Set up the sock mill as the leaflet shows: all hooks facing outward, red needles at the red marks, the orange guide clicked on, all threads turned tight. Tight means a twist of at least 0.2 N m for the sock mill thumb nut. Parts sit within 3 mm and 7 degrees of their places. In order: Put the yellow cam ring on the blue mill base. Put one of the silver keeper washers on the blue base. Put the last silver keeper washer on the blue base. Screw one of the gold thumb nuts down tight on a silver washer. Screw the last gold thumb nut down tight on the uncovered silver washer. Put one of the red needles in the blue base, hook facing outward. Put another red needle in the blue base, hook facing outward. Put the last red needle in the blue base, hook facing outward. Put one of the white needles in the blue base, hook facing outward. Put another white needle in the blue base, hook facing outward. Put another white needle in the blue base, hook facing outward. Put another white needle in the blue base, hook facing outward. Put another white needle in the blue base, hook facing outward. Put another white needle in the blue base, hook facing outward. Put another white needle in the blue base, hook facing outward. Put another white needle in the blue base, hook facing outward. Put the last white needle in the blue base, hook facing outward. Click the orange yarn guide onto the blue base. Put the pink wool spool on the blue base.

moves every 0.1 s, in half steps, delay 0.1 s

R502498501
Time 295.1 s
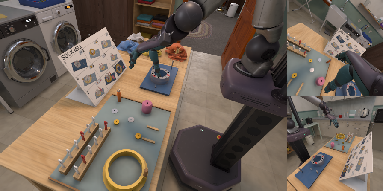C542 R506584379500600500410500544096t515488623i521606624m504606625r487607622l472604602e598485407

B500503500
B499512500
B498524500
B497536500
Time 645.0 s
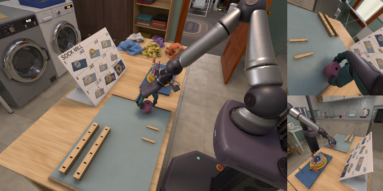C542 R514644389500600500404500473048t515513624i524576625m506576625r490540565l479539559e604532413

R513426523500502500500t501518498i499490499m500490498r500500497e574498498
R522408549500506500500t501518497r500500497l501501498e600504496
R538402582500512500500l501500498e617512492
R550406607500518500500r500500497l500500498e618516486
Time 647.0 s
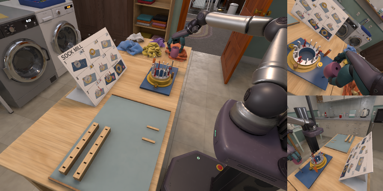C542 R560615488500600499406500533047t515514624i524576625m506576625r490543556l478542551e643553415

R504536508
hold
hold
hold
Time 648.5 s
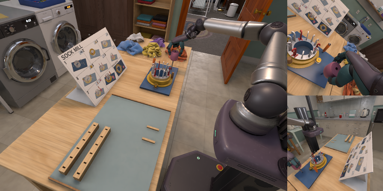C542 R561621490500600500406500533047t515514625i524576625m506575625r490543556l478542551e643555416

hold
R498502499
R498506499
R498510499
R498508499
R499508497
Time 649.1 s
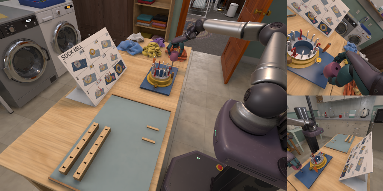C542 R560622490500600500406500533047t515514625i524576625m506575625r490543556l478542551e643556416

R499510497
R499514497
R501520498
R501532498
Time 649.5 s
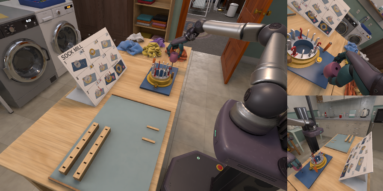C542 R560625490500600500406500533047t515514625i524576625m506575625r490543556l478542551e643557417

R501544498e500528510
R499554497e499532512
R499558497e500534510
R499554497e498530511
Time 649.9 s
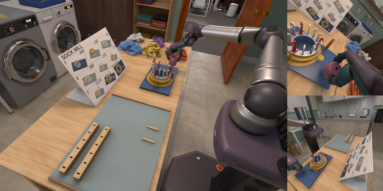C542 R560632490500600500406500533047t515514625i524576625m506575625r490543556l478542551e643560418

R501548498e500528507
R501534498e497520508
R501522498e499514504
R501512498e498506503
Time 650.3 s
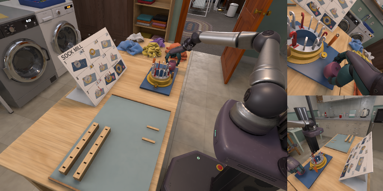C542 R560641490500600500406500533047t515514625i524576625m506575625r490543556l478542551e643566419

Re499504502
R499502497
R499500497
hold
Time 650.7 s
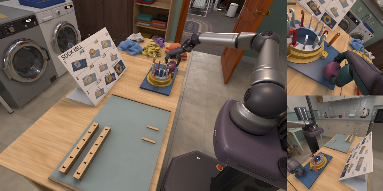C542 R560642490500600500406500533048t515513625i524576625m506576625r490543556l478542551e643566420

hold
R501498498t500510499i499495499m500495499
Rt501500500i500500501m500499500
R501496498t500498500i500502500m500502500
R501494498t500496500i500504500m500504500
Rt500491499i500511499m500512499r500499502l500499501
R499490497t500490500i500513500m500513500r500496504l500499504
R499474497t500495500i500509500m500509500r500499505l500499503
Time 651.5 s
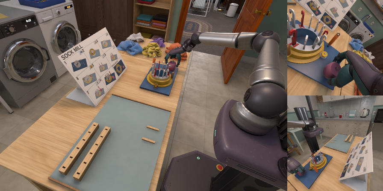C542 R560641490500600500406500533062t515507624i524583625m506583625r490543557l478541552e643566419

R499454497i500503500r500499503l501499505
R502430497r500500506e501466491
R506414495l500500503e507462486
R522402481r500499505l500500502e521448473
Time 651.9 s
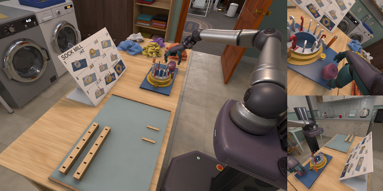C542 R560633490500600500406500533071t515504625i524589625m506589625r490541563l478540557e643560418

R544398464r500500502e541442458
R566394446e562436438
R582396433l501500501e572436423
R588408427e574444417
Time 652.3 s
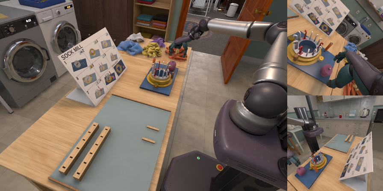C542 R568616484500600501406499534071t515504625i524589625m506589625r490540566l478540558e652549408

R583426431
R566458446l500499501
R545486463
R525500478
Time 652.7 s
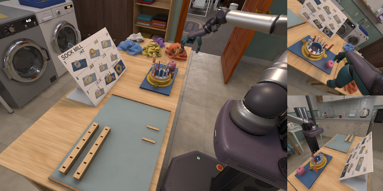C542 R581604473500600501406499534071t515504625i524589625m506589625r490540566l479539559e662543396

R510502490
hold
hold
hold
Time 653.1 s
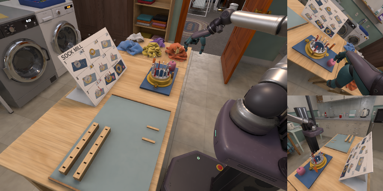C542 R583605471500600501406499533071t515504625i524589625m506589625r490540566l478539560e663543395

hold
hold
R498500499
hold
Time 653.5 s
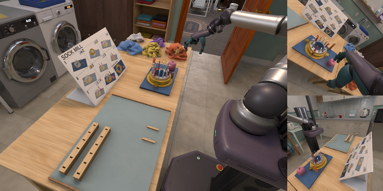C542 R583605471500600500406500533071t515504625i524589625m506589625r490540566l478539560e663543395

hold
hold
hold
hold
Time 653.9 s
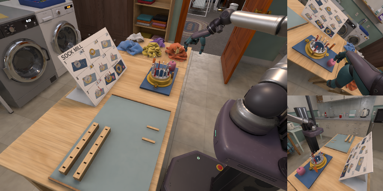C542 R583605471500600500406500533071t515504625i524589625m506589625r490540566l478539560e663543395

done
